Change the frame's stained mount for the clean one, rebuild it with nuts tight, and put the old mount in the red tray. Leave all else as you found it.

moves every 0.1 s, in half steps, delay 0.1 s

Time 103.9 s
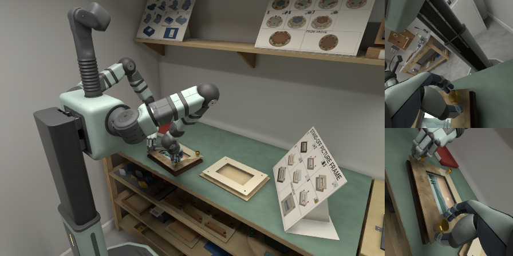C526 R476671504500600500532500595036t512515604i520563606m505564606r492534555e511567462 L439670544500600500509500600037t512485604i520436606m505436605r491466555e413560561

Rt500503500i500496500m500497500 Lt500497500i500504499m500502500
Rt500505500i500494500m500494500 Lt500495500i500507499m500505500
Rt500505500i500494500 L497500497i500506500m500508500
Rt500504500i500494500m500494500 Lt500496500i500504500m500504500
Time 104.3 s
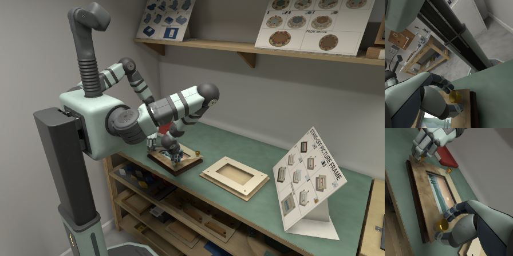C526 R476671504500600500532500595029t512518604i520559606m505560606r492534555e511567462 L439670544500600500509500600029t512482604i520441605m505439605r491466555e413560561

R497500497t500504500m500495500 Lt500496500i500504500m500504500
Rt500504500 Lt500496500m500503500
Rt500504499i499496499m500498499 Lt500499500i500501500m501500500
Rt501510497i499493497m500495497r500500498 Lt501492498i499503499m500502499r500500499
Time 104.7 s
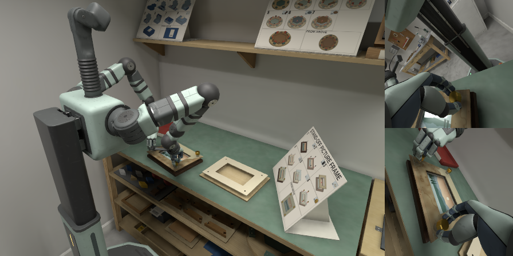C526 R476671504500600500532500595020t513522604i520555606m505555605r492534555e511567462 L439670544500600500509500600022t512478605i520444605m505444605r491466555e413560561

Rt502516495i498489497m500492497 Lt502485496i499507498m500505498r500500497
Rt502517495m500493497r500500497 Lt502483494i499509497m500507497
Rt501517495i499489497m500493497 Lt502484495
Rm500493497r500500498 Lt502483495i498510497m500508497r500500498
R497498497r500500498 Lr500500498
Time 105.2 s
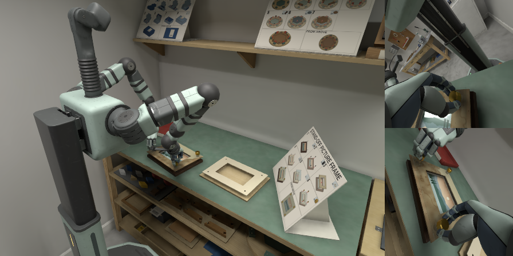C526 R476671504500600500532500595019t513522604i520554606m505554605r492534552e511567462 L439670544500600500509500600019t513477604i520445605m505445604r491466552e413561561

Rr500500498 L497498497m499507498r500500498
R496498496t502515496i498490497m500494498r500500498 Lr500499498
Rt502514496i498491497r500500498
R496498496500492500500t501513496i498492497m500495498r500501498 L497498497500494500500r500499498
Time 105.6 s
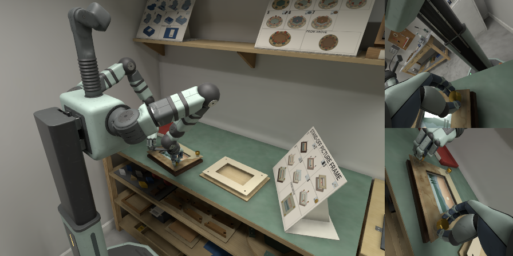C526 R476671503500600500532500595019t512523604i521554606m505554605r492534549e511567462 L439670544500600500509500600019t512477604i520445605m505446604r491465549e413560560

R497498497500472500500t501511497i498492498 L497498497501472499500
R497498497500452500500r500501499 L497498497501452499500
R497498497501442499500t502512497i498490497r500501499 L497498497500442500500t502483495r500499499e453500538
R496498498501428499500 L496498498500430500500
